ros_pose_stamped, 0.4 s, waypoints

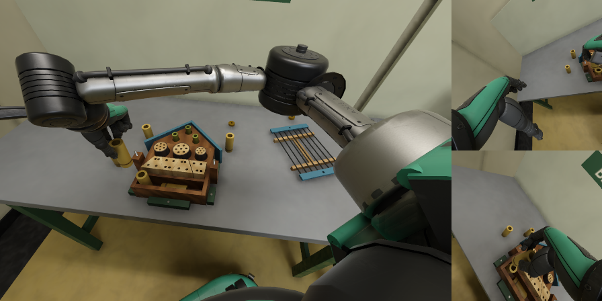R 474 45 195, 1 0 -100, 99 -13 1, 22, tips 15 28 124, 23 62 124, 6 67 125, -10 42 59, -21 41 54. L 410 331 396, 0 0 -100, -99 16 0, 96, tips 15 12 123, 21 -106 124, 4 -106 125, -13 -107 122, -28 -104 102. Base. Head -28 43. Camera 114 -39 505, 58 -34 -74, -46 -88 4
right_pose: {position: {x: 0.4741, y: 0.0448, z: 0.1953}, orientation: {x: 0.750, y: 0.661, z: 0.005, w: 0.003}}
right_gripper: {position: 0.0217}
right_thumb: {thumb_x: 0.0150, thumb_y: 0.0280, thumb_z: 0.1243}
right_index: {index_x: 0.0232, index_y: 0.0622, index_z: 0.1245}
right_middle: {middle_x: 0.0058, middle_y: 0.0672, middle_z: 0.1249}
right_ring: {ring_x: -0.0096, ring_y: 0.0416, ring_z: 0.0592}
right_little: {little_x: -0.0211, little_y: 0.0406, little_z: 0.0536}
left_pose: {position: {x: 0.4096, y: 0.3307, z: 0.3963}, orientation: {x: -0.647, y: 0.762, z: -0.001, w: 0.001}}
left_gripper: {position: 0.0960}
left_thumb: {thumb_x: 0.0151, thumb_y: 0.0120, thumb_z: 0.1231}
left_index: {index_x: 0.0211, index_y: -0.1057, index_z: 0.1242}
left_middle: {middle_x: 0.0040, middle_y: -0.1062, middle_z: 0.1253}
left_ring: {ring_x: -0.0125, ring_y: -0.1069, ring_z: 0.1215}
left_little: {little_x: -0.0281, little_y: -0.1044, little_z: 0.1022}
base: {forward: 0.0000, left: 0.0000, turn_left: 0.000}
head: {pan: -0.486, tilt: 0.750}

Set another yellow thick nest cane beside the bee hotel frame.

right_pose: {position: {x: 0.5283, y: 0.1378, z: 0.1618}, orientation: {x: 0.687, y: 0.726, z: 0.008, w: 0.018}}
right_gripper: {position: 0.0058}
right_thumb: {thumb_x: 0.0150, thumb_y: 0.0325, thumb_z: 0.1233}
right_index: {index_x: 0.0232, index_y: 0.0620, index_z: 0.1245}
right_middle: {middle_x: 0.0058, middle_y: 0.0642, middle_z: 0.1239}
right_ring: {ring_x: -0.0097, ring_y: 0.0417, ring_z: 0.0592}
right_little: {little_x: -0.0207, little_y: 0.0407, little_z: 0.0542}
left_pose: {position: {x: 0.4096, y: 0.3308, z: 0.3964}, orientation: {x: -0.647, y: 0.762, z: -0.001, w: 0.001}}
base: {forward: 0.0000, left: -0.0001, turn_left: 0.000}
